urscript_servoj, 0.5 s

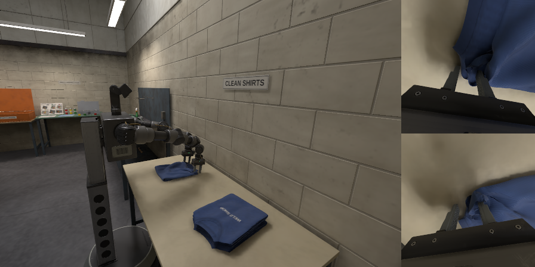R joints 81 -12 -141 26 -59 42 53, 635 -100 16, -11 0 -99, -99 2 11, 43. L joints 82 -11 -146 26 -55 47 -128, 644 124 16, -11 0 -99, -99 2 11, 38. Torso joints 765. Base. Camera -87 -1366 722, 50 84 -24, 86 -51 2
servoj([1.4193, -0.2145, -2.4613, 0.4557, -1.0343, 0.7406, 0.9239]) # right
rq_move(154) # right
servoj([1.4242, -0.1895, -2.5523, 0.4521, -0.9653, 0.8182, -2.2363]) # left
rq_move(167) # left
set_torso([0.765])
set_base([0.000, 0.000, 0.0000])

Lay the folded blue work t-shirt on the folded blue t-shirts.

servoj([1.4283, -0.1780, -2.3564, 0.5265, -1.0771, 0.6353, 0.9040]) # right
rq_move(216) # right
servoj([1.4289, -0.1588, -2.4340, 0.5026, -1.0358, 0.7065, -2.2881]) # left
rq_move(216) # left
